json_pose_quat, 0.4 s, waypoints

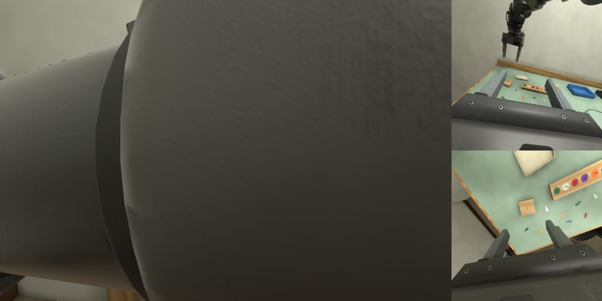R 578 -663 1022, 0 0 -100, -99 16 0, 76. L 458 -340 1076, 10 -99 0, -99 -10 0, 80. Camera 204 319 1193, 24 -92 -32, -96 -26 3
{"right": {"position": [0.578, -0.663, 1.022], "rotation": [0.001, -0.648, 0.762, -0.001], "gripper": 0.076}, "left": {"position": [0.458, -0.340, 1.076], "rotation": [0.474, 0.525, -0.473, 0.525], "gripper": 0.080}}

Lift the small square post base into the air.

{"right": {"position": [0.578, -0.663, 0.920], "rotation": [0.001, -0.648, 0.762, 0.000]}, "left": {"position": [0.458, -0.340, 0.973]}}
